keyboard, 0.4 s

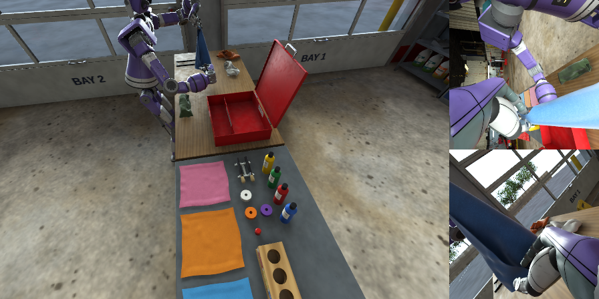R -183 691 1417, -75 20 63, 65 0 76, 12, tips 15 27 124, 15 65 126, 6 43 74, -10 40 66. L -173 437 1469, 58 66 -49, 64 0 77, 0, tips 15 -43 122, 21 -51 124, 6 -45 63, -10 -43 56. Base. Camera 1734, -1 76 64, 100 2 0

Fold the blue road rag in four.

R> a6 f2 w5 x1
